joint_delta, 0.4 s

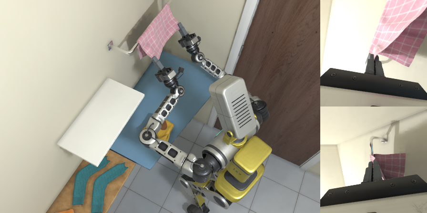R joints 54 28 -27 87 -70 -22 13, 652 -253 436, 73 1 68, 68 4 -73, 2. L joints 85 14 -78 95 -44 -79 -5, 570 16 449, 75 7 66, 66 5 -75, 2. Torso joints 327. Base. Camera -108 639 1554, 36 -35 -86, -70 -71 0

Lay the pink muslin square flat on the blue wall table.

R595586391588890335197498 L529493567560652469383501 B500500500
